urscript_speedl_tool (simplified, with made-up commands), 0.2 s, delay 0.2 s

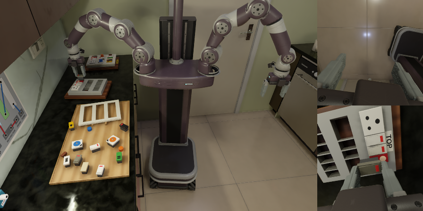R -548 658 1226, 2 100 -1, -100 2 4, 44. L 612 632 915, 0 100 0, -100 0 6, 94. Base. Camera 770, -1 61 79, 100 2 0

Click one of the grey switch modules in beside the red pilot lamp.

right: speedl(in_tool([-0.026, 0.018, 0.029, 0.00, 0.00, 0.00]), a=5)
right: rq_move(162)
left: speedl(in_tool([0.000, 0.000, 0.000, 0.00, 0.00, 0.00]), a=5)
left: rq_move(0)
set_base([0.000, 0.000, 0.00])
